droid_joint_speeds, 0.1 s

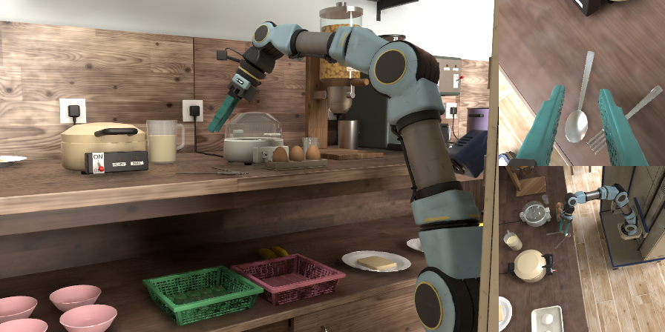R joints 108 18 32 65 11 71 143, 296 -721 500, 42 -39 -82, -68 -73 0, 37. Torso joints 232. Camera 831 336 534, -51 -85 -11, -86 51 0

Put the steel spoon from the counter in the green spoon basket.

[-0.01, -0.01, -0.04, 0.05, 0.04, -0.03, -0.04, 0.54, -0.020]
